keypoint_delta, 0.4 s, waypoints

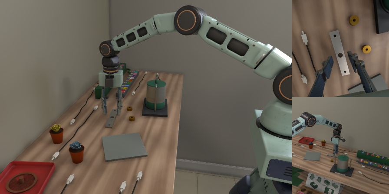R -137 496 970, 0 100 -1, 100 0 -5, 50. Base. Camera 1391, 1 40 92, 100 -3 0

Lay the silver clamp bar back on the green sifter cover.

R500520499501501503500501501 B500500500
